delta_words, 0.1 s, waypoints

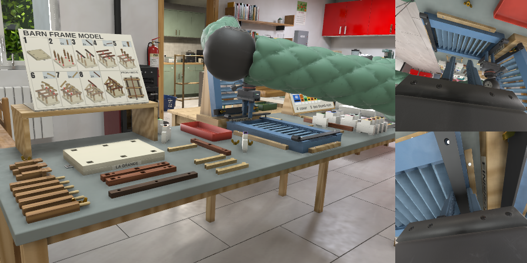R 249 291 1607, 0 100 0, -61 0 80, 28. L 203 84 1314, 47 81 35, -60 0 80, 27. Base. Camera 364, 1 23 97, 100 -3 0

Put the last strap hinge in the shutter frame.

R down 4 close 28 L right 0 tipaway 0 B500500500
